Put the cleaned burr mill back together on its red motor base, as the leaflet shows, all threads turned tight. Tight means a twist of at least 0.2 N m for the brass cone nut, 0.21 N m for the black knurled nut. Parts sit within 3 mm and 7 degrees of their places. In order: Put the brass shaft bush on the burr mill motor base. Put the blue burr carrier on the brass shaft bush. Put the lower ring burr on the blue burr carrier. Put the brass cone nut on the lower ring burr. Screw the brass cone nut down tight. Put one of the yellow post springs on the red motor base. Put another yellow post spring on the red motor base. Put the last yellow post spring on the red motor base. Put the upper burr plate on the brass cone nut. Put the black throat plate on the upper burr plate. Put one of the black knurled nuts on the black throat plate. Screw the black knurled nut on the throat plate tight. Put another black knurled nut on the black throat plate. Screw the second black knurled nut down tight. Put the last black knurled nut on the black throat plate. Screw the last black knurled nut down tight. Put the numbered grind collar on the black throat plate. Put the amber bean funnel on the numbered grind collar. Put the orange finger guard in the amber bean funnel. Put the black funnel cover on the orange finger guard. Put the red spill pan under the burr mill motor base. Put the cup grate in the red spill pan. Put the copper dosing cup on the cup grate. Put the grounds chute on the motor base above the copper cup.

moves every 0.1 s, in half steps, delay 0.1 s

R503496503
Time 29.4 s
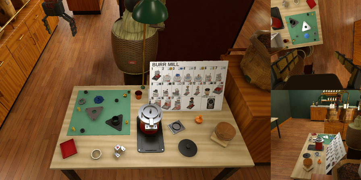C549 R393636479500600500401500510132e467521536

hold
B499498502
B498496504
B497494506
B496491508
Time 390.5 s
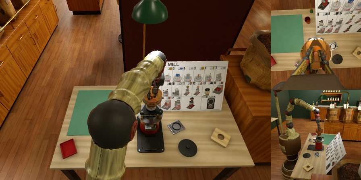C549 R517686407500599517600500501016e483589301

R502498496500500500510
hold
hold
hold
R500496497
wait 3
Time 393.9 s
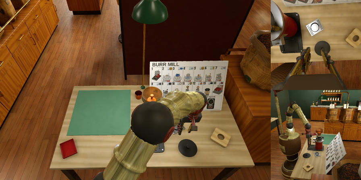C549 R565729375499600503600501501043e508600309

R531572475
R526558478499500498500
R519540485499500498500
R512528490
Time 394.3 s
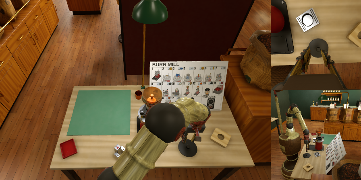C549 R572745370500600501600500500043e516607313

R508514494499500498500
R503508495
hold
hold
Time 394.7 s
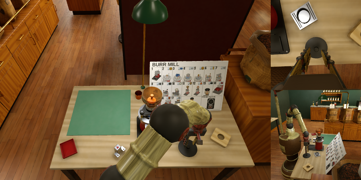C549 R575750368500600500600500501043e519610315

hold
hold
hold
R497498503
hold
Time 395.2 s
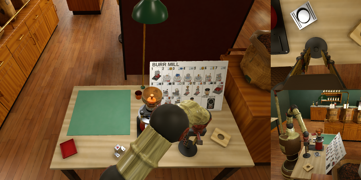C549 R575750368500600500600500500043e519610315

hold
hold
R500508497
R500522497
R500534497
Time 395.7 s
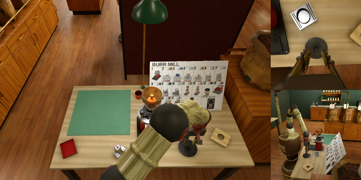C549 R575751369500600500600500500043e519610315

R499538498
R499532498
R499522498
R499512498
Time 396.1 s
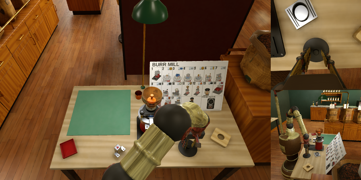C549 R575759368500600500600500500043e522615318

R497506500
hold
hold
R499496498500500500468
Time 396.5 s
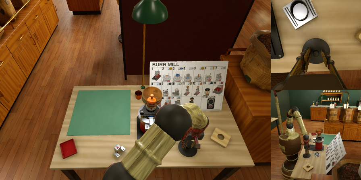C549 R575761368500600500600500500043e523616319

hold
hold
hold
hold
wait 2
